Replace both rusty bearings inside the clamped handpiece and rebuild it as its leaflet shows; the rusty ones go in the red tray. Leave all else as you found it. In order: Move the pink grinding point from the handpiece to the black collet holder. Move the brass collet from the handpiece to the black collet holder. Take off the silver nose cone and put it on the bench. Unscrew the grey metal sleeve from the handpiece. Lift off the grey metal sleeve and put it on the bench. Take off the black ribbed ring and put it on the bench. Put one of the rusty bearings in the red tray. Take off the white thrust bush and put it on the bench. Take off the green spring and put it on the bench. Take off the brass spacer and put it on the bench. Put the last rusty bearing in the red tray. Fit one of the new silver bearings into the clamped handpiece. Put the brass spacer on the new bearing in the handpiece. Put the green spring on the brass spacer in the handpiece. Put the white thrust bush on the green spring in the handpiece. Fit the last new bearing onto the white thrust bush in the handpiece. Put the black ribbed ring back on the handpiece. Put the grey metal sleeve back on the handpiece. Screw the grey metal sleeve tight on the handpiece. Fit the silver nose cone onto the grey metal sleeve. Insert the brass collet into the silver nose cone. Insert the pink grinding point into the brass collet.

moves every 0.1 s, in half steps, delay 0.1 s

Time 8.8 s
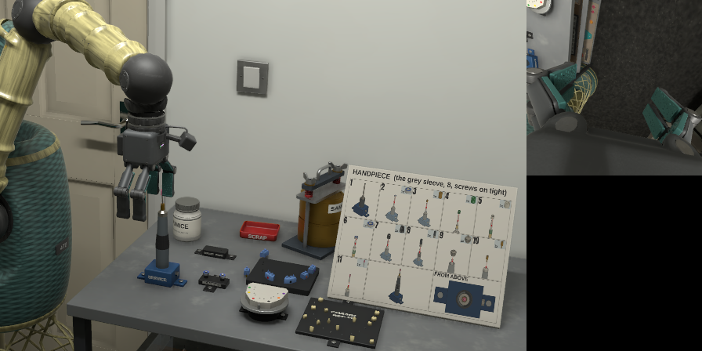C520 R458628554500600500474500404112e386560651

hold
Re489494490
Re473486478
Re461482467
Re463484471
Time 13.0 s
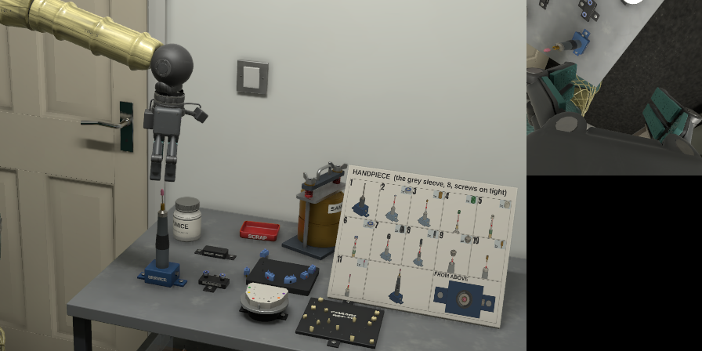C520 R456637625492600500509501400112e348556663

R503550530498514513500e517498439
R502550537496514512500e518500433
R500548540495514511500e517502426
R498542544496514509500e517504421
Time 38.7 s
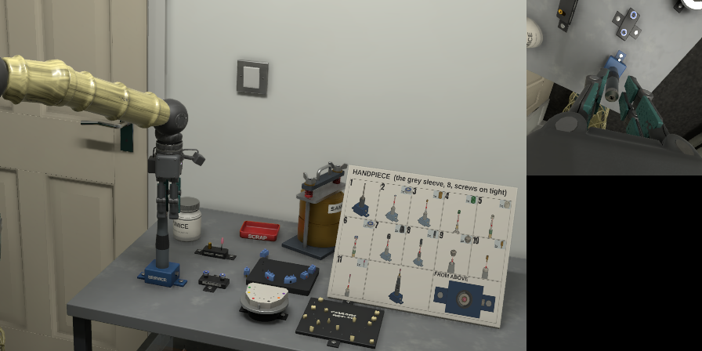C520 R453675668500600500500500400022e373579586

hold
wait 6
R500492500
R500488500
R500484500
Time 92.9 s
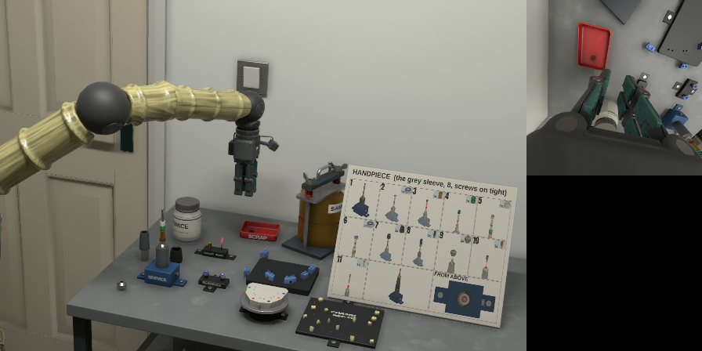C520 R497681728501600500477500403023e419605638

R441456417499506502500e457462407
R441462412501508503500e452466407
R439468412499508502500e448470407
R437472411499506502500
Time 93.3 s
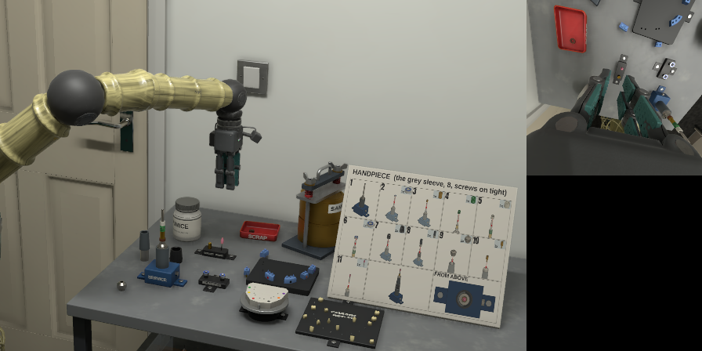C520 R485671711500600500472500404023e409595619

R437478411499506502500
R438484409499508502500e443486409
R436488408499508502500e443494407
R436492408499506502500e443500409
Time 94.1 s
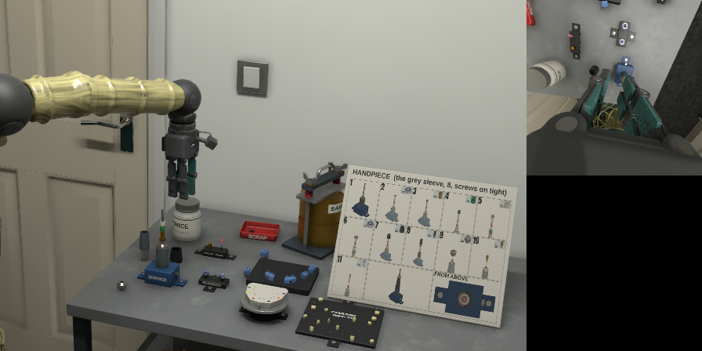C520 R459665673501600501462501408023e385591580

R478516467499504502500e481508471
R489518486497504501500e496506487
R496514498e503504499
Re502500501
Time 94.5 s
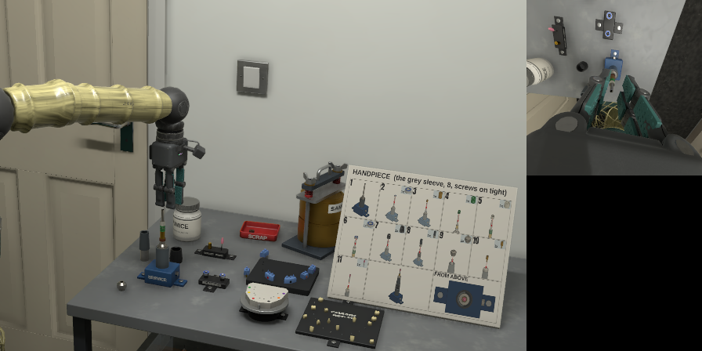C520 R454668666500600500458500409023e380593572

R500500500
R500500500
hold
hold
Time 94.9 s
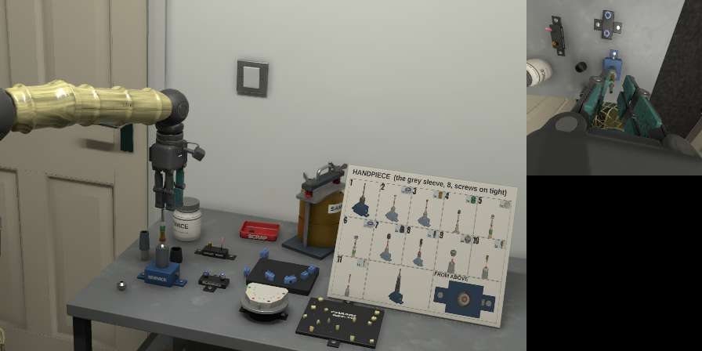C520 R454669665500600500458500409023e380593572

R497514501
R497530501
R499546502
R499550502
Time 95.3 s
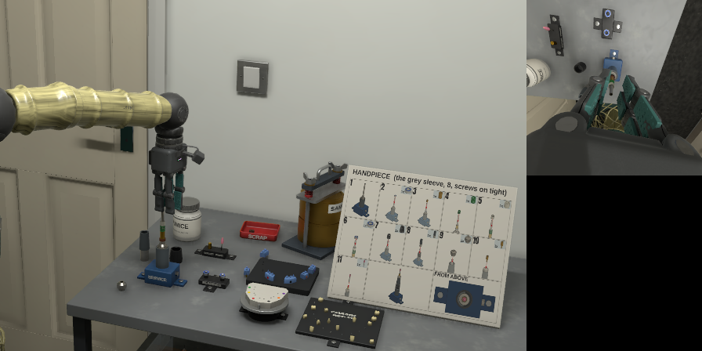C520 R454672666500600500458500409023e381594572

R497540501e512514495
R499526502
R500512500
hold
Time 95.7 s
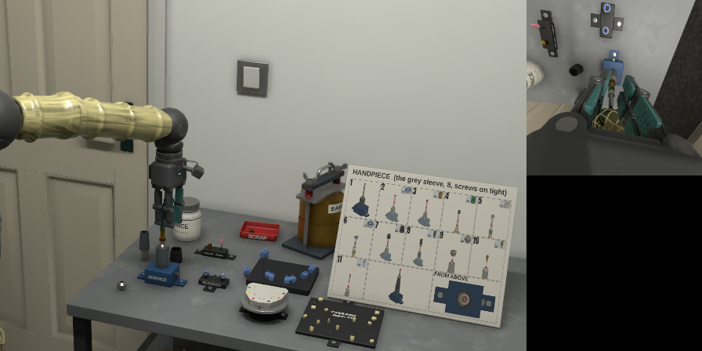C520 R453681666500600500458500409023e383596572

R499500502
R499500502500500500485
hold
hold
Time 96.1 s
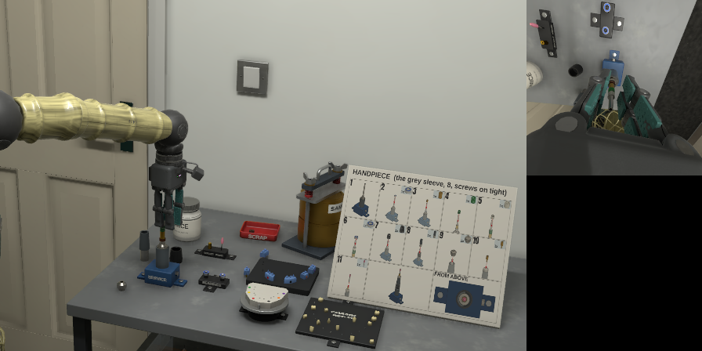C520 R453681666500600500458500409022e384596572

hold
hold
hold
R500482500
R500464500
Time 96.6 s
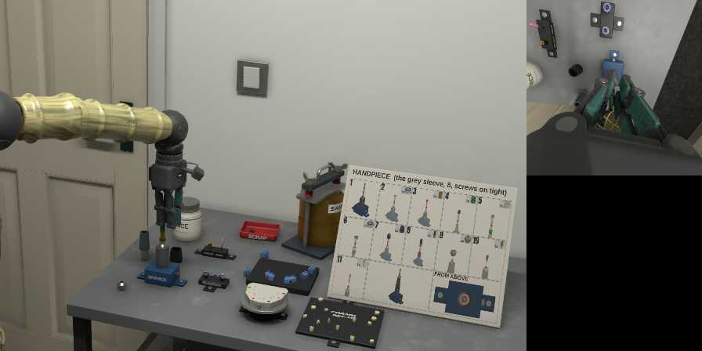C520 R453681666500600500458500409011e384596572

R499448502
R501442503e487490500
R507448508
R518462518
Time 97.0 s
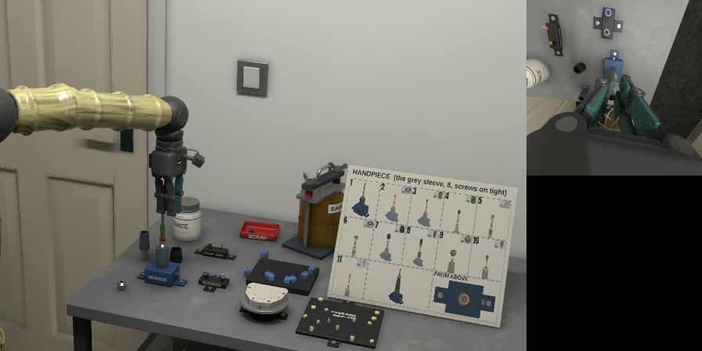C520 R454671666500600500458500409011e381594573

R539484539
R558506558e551494563
R568534565e565506568
R565558562e567516567
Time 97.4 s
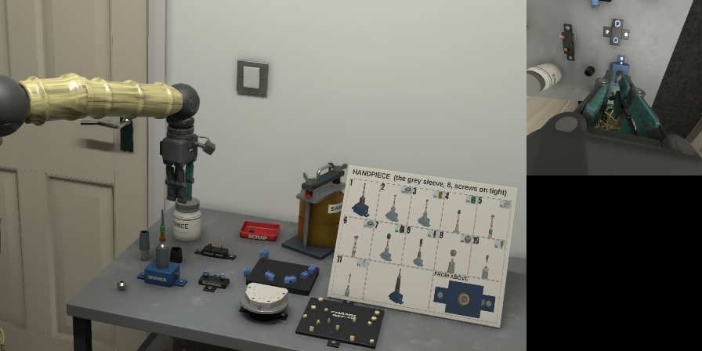C520 R461667673500600500458500409011e386591582

R556578554e564522561
R546590547e558528549
R536602536e552532539
R527608527e547536530
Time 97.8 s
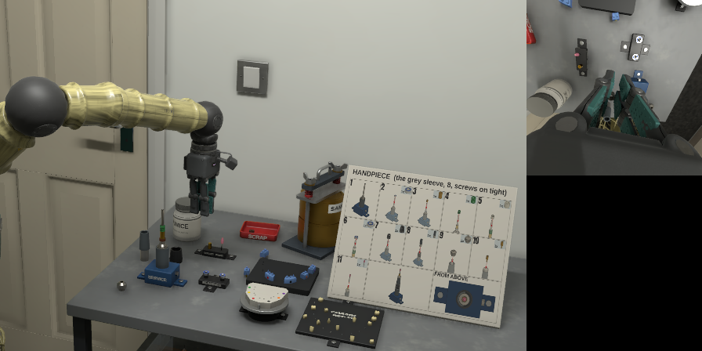C520 R473682685499600499458499409011e400596595

R518608518e543536521
R512604513e538536514
R506592505
R501576503
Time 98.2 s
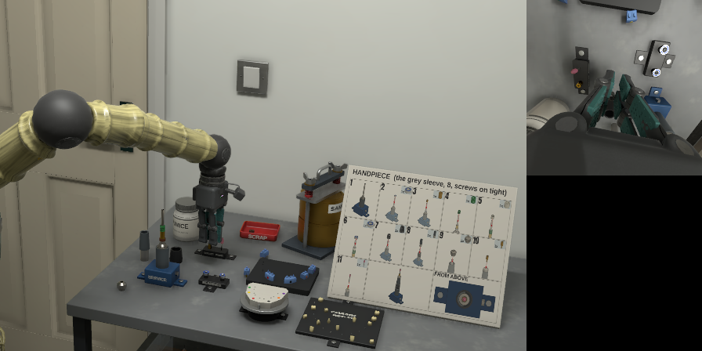C520 R478705690499600499458499409011e410603601

R499554502
R500538500
R500524500
R498516499e505512494
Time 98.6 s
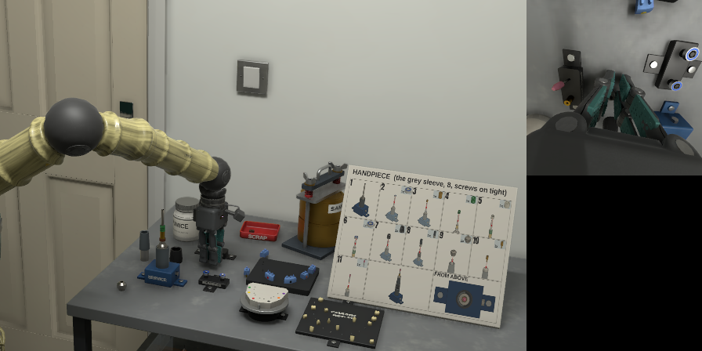C520 R478718690500600500458499409011e414607604

Re504510493
hold
hold
R499500502
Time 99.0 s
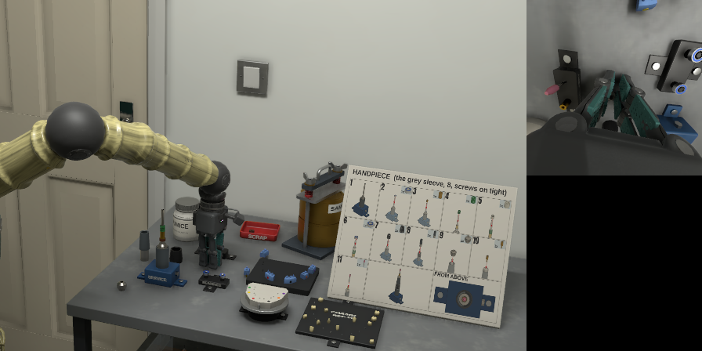C520 R478720690500600500458500409011e415609603

hold
R500500500
hold
R500500500500500500512
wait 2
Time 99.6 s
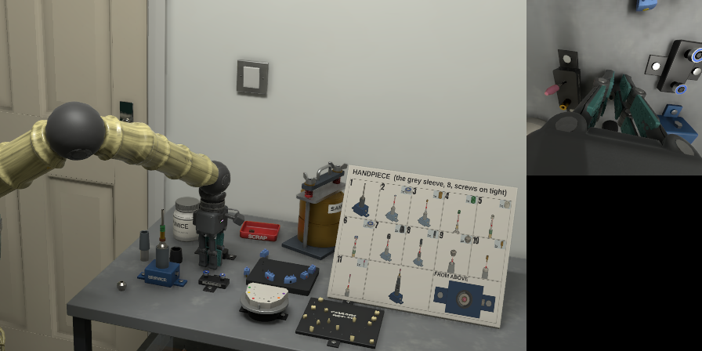C520 R478720690500600500458500409021e415609603

hold
hold
R499488502
R500472500
R498448499
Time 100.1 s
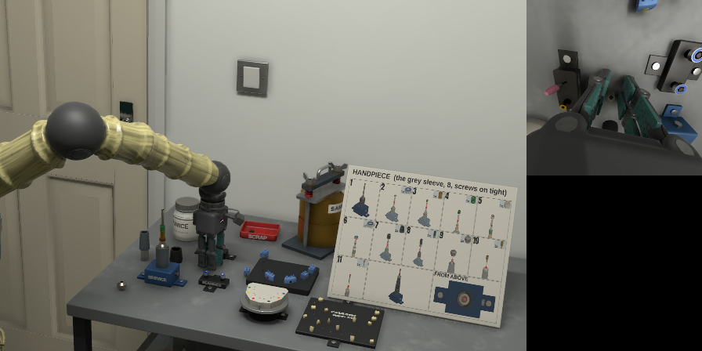C520 R478719690500600500458500409023e414608603

R496428498e479478485
R496410496e470474479
R491402491e465468480
R487396487e458464477
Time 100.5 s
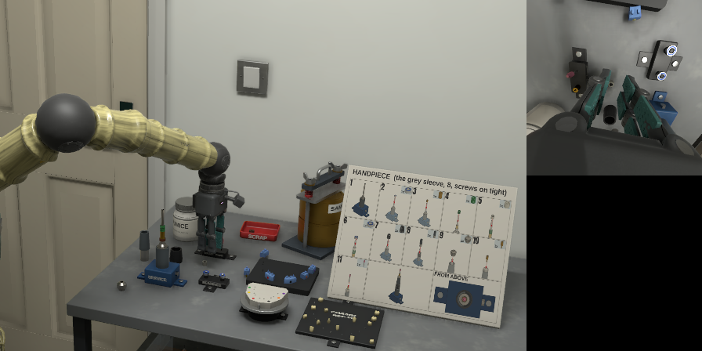C520 R478705689500600500458500409023e410604600

R478396482e455466473
R471402472e452468467
R465406467e448470461
R456416458e445474453
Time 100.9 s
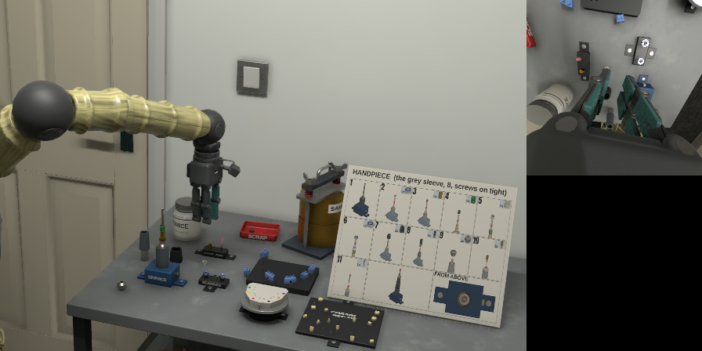C520 R474683685500600500458500409023e400596594

R447428449e441480444
R441446444e440488437
R439466443e444498437
R447490449
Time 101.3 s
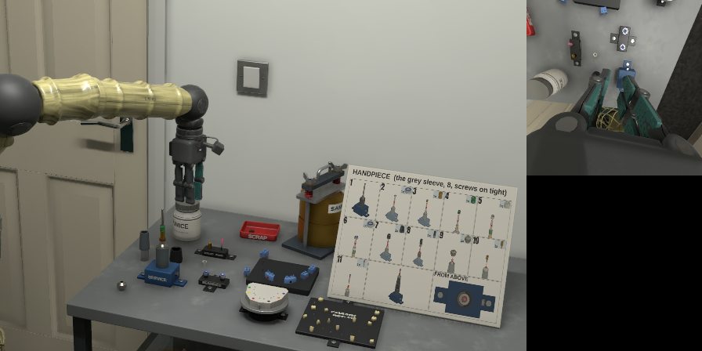C520 R463667675501600500458500409023e388592582

R458508459
R474520476
R488522492
R500514500
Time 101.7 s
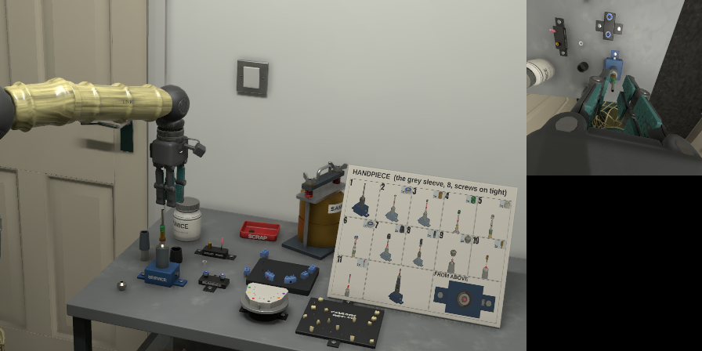C520 R454667666500600500458500409023e380593573

hold
hold
R497512501
R497526501
